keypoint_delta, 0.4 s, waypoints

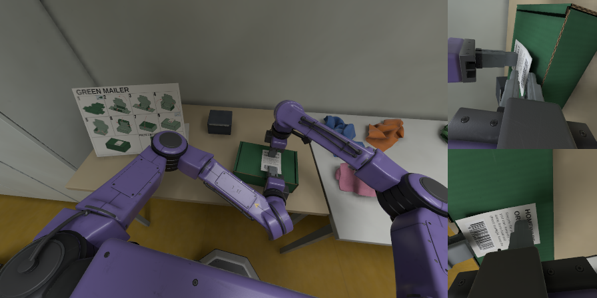R 197 529 394, 0 100 0, 23 0 97, 0. L 177 519 304, 22 37 90, -9 93 -36, 14. Base. Head 13 52. Camera 619, 0 78 62, 100 0 0

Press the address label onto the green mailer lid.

R501503500500500500500500500 L451497517499500499499500499 B500500500
